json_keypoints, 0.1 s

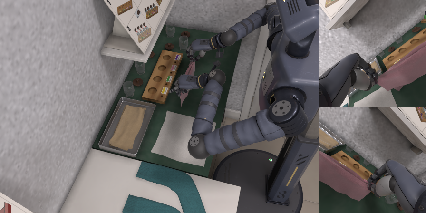R 441 -283 161, 31 -2 -95, 95 -6 31, 0, tips 15 38 124, 21 51 126, 4 55 125, -13 47 121, -28 49 109. L 466 -75 161, 31 -6 -95, -93 18 -31, 0, tips 15 -37 124, 21 -50 125, 4 -52 124, -13 -47 122, -28 -90 109. Base. Camera 320 950 1372, 15 -60 -79, -98 -18 -5
{"right": {"points": [403.8, -280.5, 275.1, 431.1, -282.6, 157.8, 450.3, -283.9, 164.0], "thumb": [14.6, 37.7, 123.8], "index": [20.8, 51.1, 125.8], "middle": [4.4, 54.7, 124.5], "ring": [-12.5, 47.3, 121.4], "little": [-27.8, 49.3, 109.0]}, "left": {"points": [429.5, -68.6, 274.8, 456.9, -73.7, 157.6, 475.5, -77.2, 163.8], "thumb": [15.0, -36.8, 123.7], "index": [20.9, -49.7, 125.5], "middle": [4.1, -52.3, 124.4], "ring": [-12.6, -47.0, 121.8], "little": [-28.0, -90.1, 109.0]}, "base": [0.0, 0.0, 0.000]}

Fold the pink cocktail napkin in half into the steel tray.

{"right": {"points": [406.9, -272.6, 274.7, 435.3, -274.3, 157.6, 454.2, -275.6, 164.0], "thumb": [15.9, 46.1, 121.1], "index": [20.3, 43.6, 123.2], "middle": [4.4, 54.7, 124.3], "ring": [-12.5, 47.2, 121.4], "little": [-27.7, 49.9, 109.0]}, "left": {"points": [432.6, -60.6, 274.4, 460.9, -65.4, 157.4, 479.5, -68.9, 163.8], "thumb": [16.2, -45.4, 121.0], "index": [20.2, -43.2, 123.4], "middle": [4.5, -52.0, 124.3], "little": [-27.7, -90.2, 109.0]}}
